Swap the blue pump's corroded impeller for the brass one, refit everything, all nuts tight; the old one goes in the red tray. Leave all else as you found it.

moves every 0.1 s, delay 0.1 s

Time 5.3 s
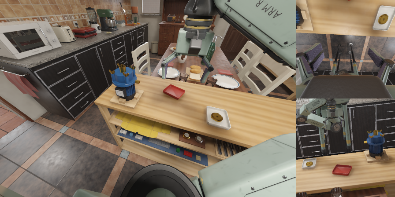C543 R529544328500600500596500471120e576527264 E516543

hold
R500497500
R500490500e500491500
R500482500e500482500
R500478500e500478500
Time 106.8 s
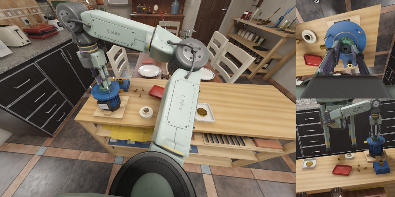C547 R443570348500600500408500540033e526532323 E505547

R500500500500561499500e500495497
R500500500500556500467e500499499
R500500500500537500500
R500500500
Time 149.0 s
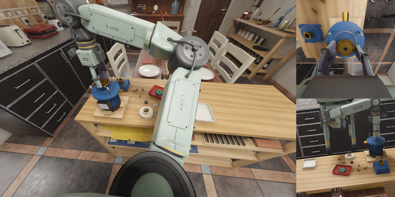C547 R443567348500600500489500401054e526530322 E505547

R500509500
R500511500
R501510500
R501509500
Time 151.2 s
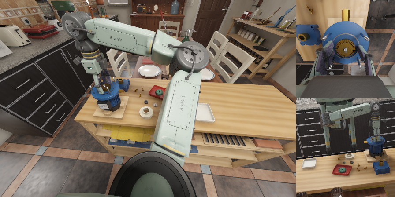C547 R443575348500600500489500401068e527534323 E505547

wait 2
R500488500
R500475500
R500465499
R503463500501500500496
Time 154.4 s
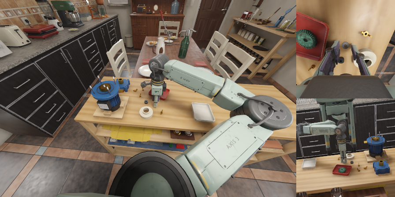C547 R509610350500600500489500401035e576558290 E505547

R500508500
hold
hold
R500500500500500500465
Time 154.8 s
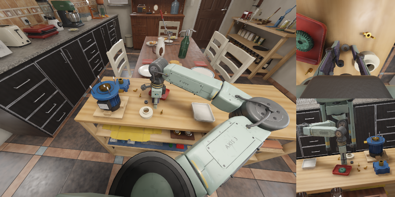C547 R509614350500600500489500401035e577560290 E505547

hold
hold
hold
hold
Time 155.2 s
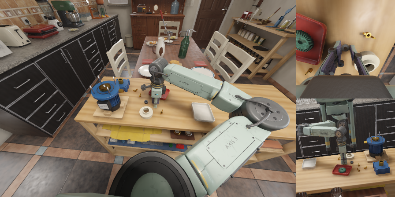C547 R509614350500600500489500401022e577560290 E505547

hold
hold
hold
hold
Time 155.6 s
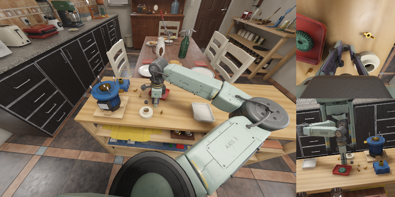C547 R509614350500600500489500401021e577560290 E505547

hold
R500489500
R499476500
R495465500
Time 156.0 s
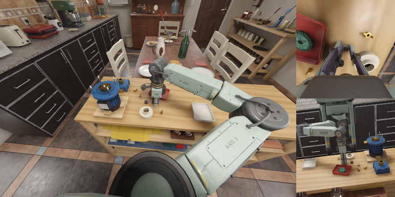C547 R509611350500600500489500401021e576558290 E505547

R489460500
R477458499
R465459498
R458458498
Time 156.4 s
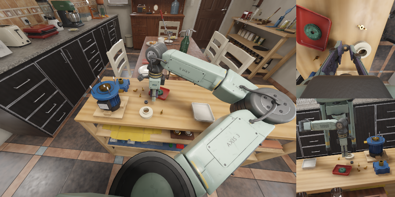C547 R502594350500600500489500401021e570547296 E505547

R458459498
R457458498500500500500
R457459498
R458460499
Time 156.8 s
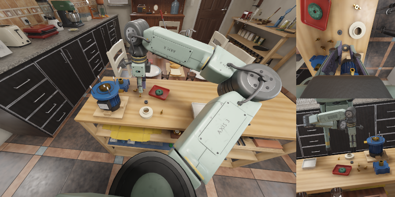C547 R484576349500600500489500401021e557535305 E505547

R456462498
R452467498e459483521
R447474498e454493527
R445483498e452494524
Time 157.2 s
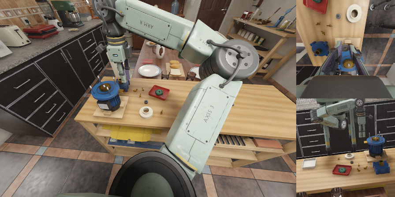C547 R467562348500600500489500401021e544528311 E505547

R445491497e453492518
R457507498
R473522499
R488527500
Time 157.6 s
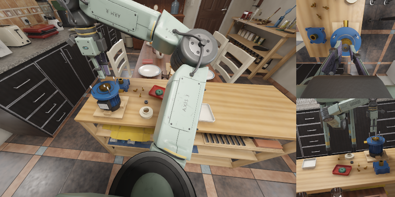C547 R444559348501600500489500401021e525527320 E505547

R497522500
R501511500
R501505500
hold
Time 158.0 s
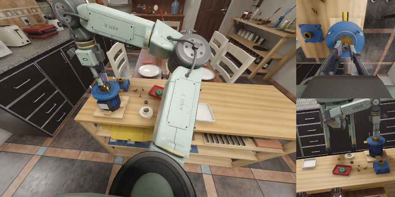C547 R443567347500600500489500401021e526529321 E505547

hold
R500502501
R500505501
R500507500
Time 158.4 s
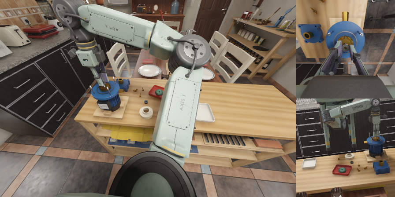C547 R443568348500600500489500401021e526530322 E505547

R500506500
R500504500
hold
hold
